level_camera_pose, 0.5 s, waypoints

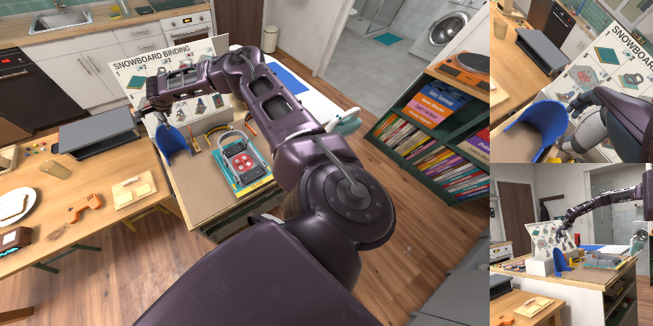R -311 461 468, -1 100 -6, -62 4 78, 38, tips 13 14 104, 20 66 106, 5 65 106, -8 34 56, -18 33 50. Base. Head -44 58. Camera 696, 0 85 53, 100 0 0
R422615367499600494438504578038t500500500i500500500m500500500r500500500l500500500 B500500500 E500500

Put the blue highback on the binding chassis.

R411616376500600500450500586017t501515498i499487499m500489498r500500498l501500499
